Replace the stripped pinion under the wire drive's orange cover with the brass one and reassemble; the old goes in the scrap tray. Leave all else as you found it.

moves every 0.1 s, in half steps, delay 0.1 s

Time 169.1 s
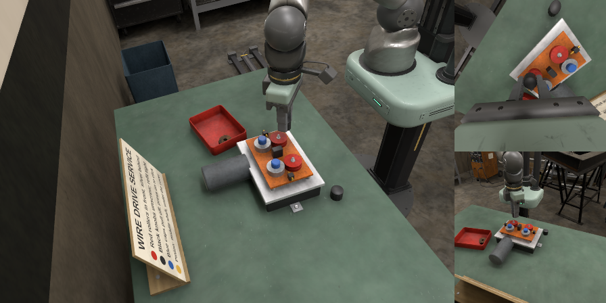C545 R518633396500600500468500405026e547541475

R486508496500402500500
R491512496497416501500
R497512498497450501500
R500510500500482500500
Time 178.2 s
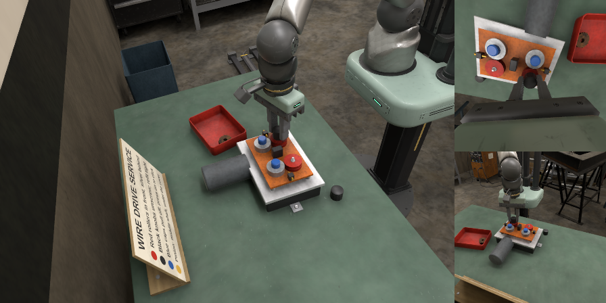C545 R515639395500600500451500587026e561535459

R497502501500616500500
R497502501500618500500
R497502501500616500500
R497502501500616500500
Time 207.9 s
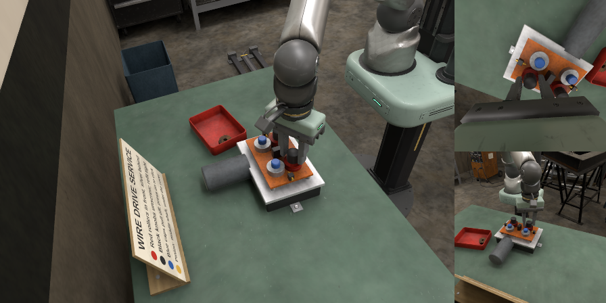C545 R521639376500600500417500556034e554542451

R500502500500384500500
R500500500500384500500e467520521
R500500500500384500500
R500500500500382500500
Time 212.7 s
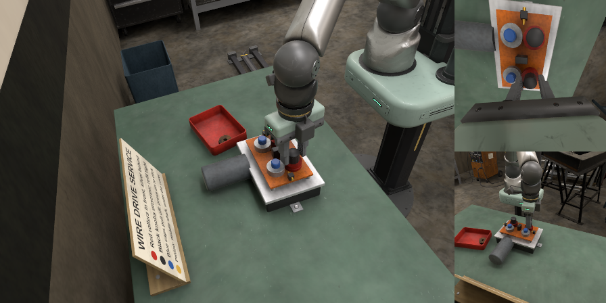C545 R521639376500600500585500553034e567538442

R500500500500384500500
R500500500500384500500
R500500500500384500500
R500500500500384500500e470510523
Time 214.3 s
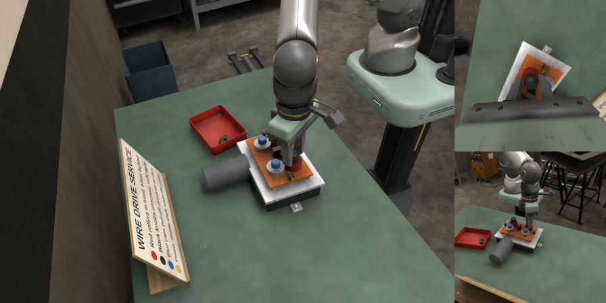C545 R521639376501600500443500418034e542550458

R500500500499384502500
R500500500500384500500
R500502500500392500466e469534513
R500502500500432500500
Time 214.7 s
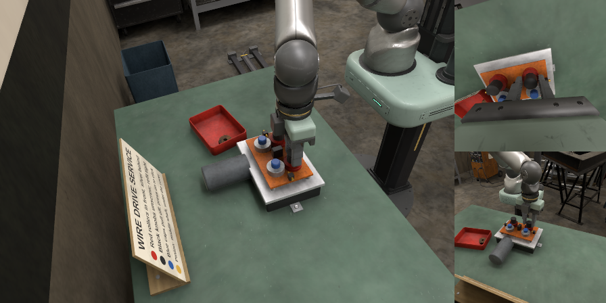C545 R521639376500600500528500404034e536556462

R500500500500476500500
hold
R500500500500508500500
R500500500500548500500
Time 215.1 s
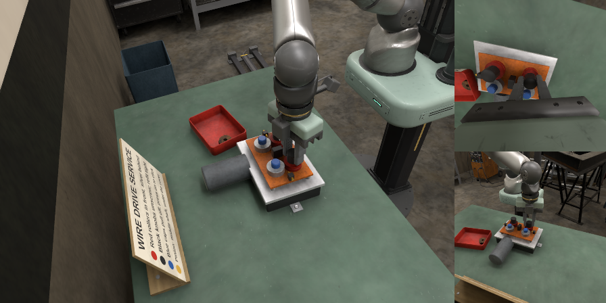C545 R521639376500600500556500417026e533559463

R500500500500592500500
R500500500500612500500
R499500502500616500500e526472486
R499500502500616500500
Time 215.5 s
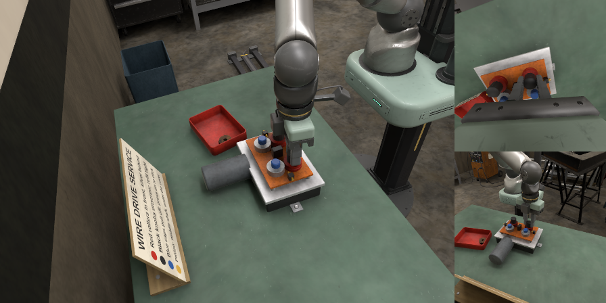C545 R521639376500600500501500400026e538554461

R499500502500616500500
R499500502500614500500
R499500502500614500500
R499500502500616500500
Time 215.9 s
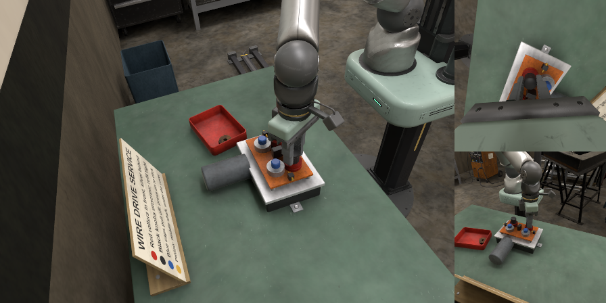C545 R521639376500600500424500435026e544548457

R499500502500616500500e526484483
R499500502500616500500
R499500502500616500500
R501500503500614500500
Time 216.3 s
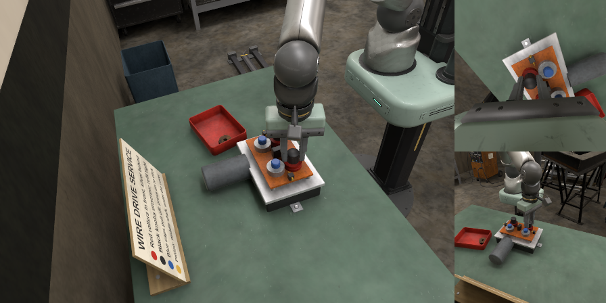C545 R521639376500600500402500517026e551544453

R501500503498614499500
R502500501498616499500
R502500501500616500500
R502500501500616500500
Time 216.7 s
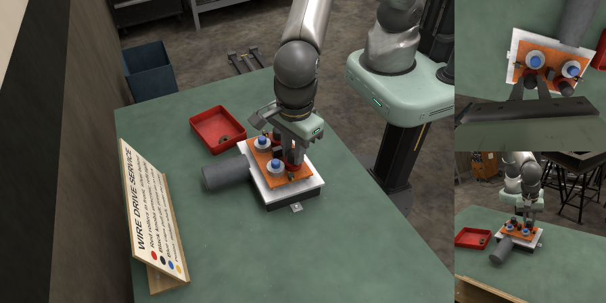C545 R521639376500600500450500587026e558540449

R500500500498614499500e519494486
R500500500498614499500
R500500500500616500500
R500500500500616500500
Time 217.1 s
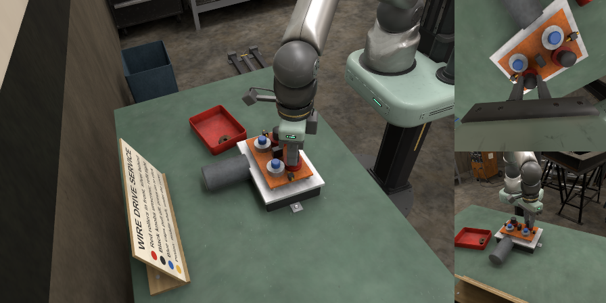C545 R521639376500600500535500594026e563539445

R500500500500612500500
R500500500500602500500
R500500500500584500500
R501500498500548500500
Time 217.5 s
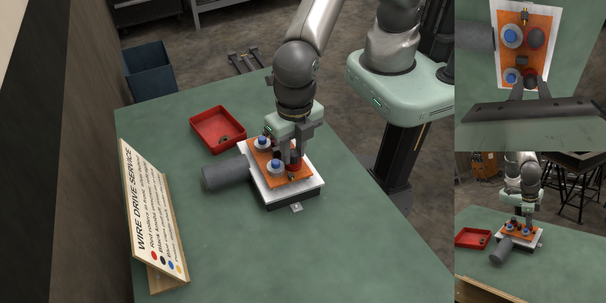C545 R521639376500600500592500539026e568538441

R500500500500520500500
hold
hold
R500500500500502500510
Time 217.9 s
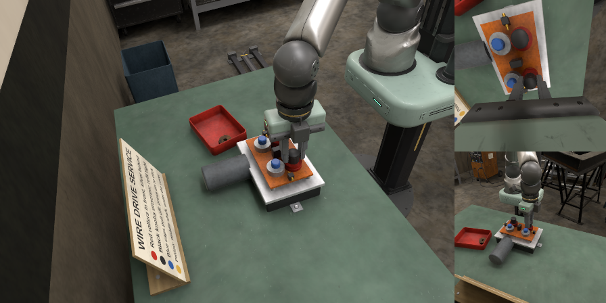C545 R521639376500600500598500519026e569538440

R500500500500502500508
hold
hold
R500496500
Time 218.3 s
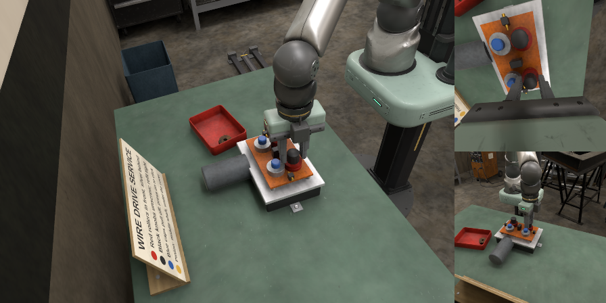C545 R521639376500600500598500518034e569538440

R500476500
R502450501500500500540
R507426507500500500540
R513412516500500500529
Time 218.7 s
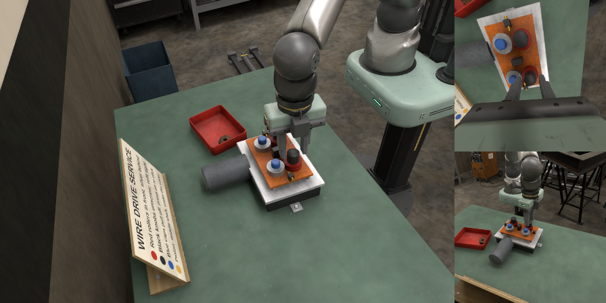C545 R521634376500600500598500518051e571536441

R519414522
R520424523
R519440522
R517456518
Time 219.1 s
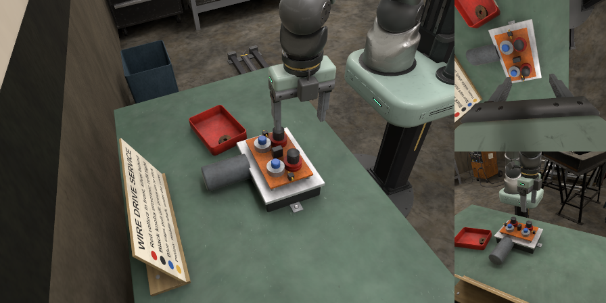C545 R525616380500600500598500518080e578530449

R511478512
R507492507
hold
R502500501
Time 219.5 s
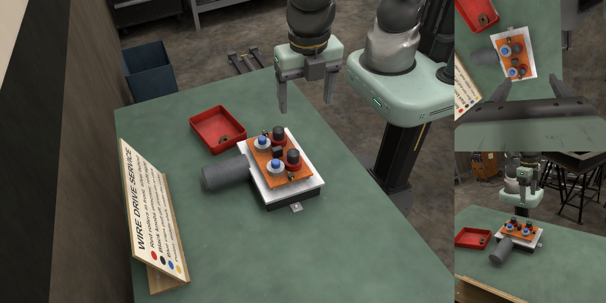C545 R527609384500600500598500518080e581527452

hold
hold
hold
hold
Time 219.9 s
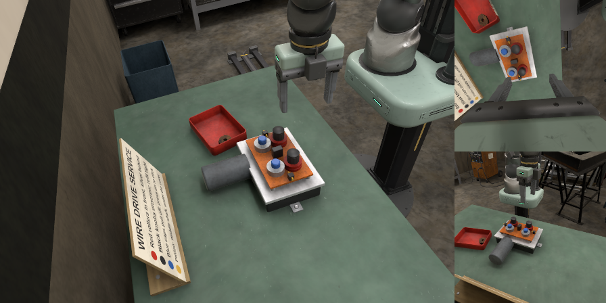C545 R528609384500600500598500518080e581527453

hold
hold
hold
hold
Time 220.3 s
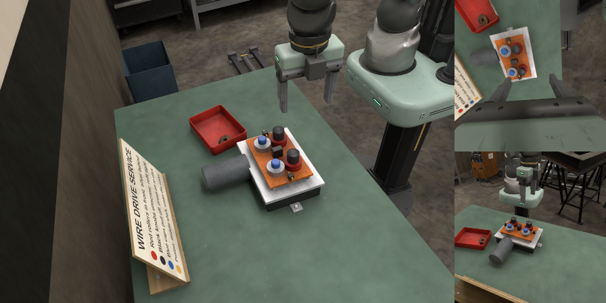C545 R528609384500600500598500518080e581527453

done
